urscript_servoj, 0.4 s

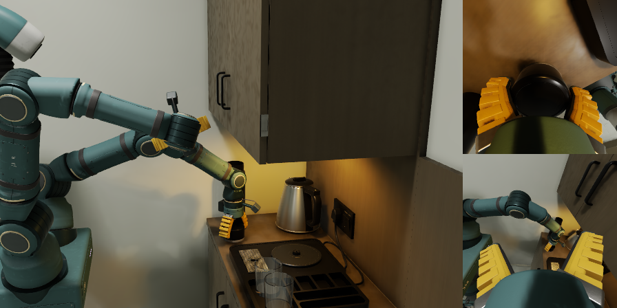R joints 14 2 3 104 57 85 49, 454 -164 467, 8 97 -23, 93 1 37, 87. L joints -27 69 -53 75 36 54 112, 660 180 31, 0 0 -100, -72 -69 0, 75. Torso joints 169. Camera 341 -1384 733, 19 95 -25, 98 -20 0
servoj([0.2442, 0.0424, 0.0493, 1.8215, 0.9884, 1.4900, 0.8479]) # right
rq_move(1) # right
servoj([-0.4716, 1.2079, -0.9239, 1.3130, 0.6280, 0.9341, 1.9521]) # left
rq_move(36) # left
set_torso([0.169])

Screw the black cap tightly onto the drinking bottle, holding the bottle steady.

servoj([0.2124, 0.1697, 0.0813, 1.9160, 1.1172, 1.3834, 0.7508]) # right
servoj([-0.5649, 1.0533, -0.9827, 1.4914, 0.6384, 0.9237, 1.9015]) # left
rq_move(64) # left
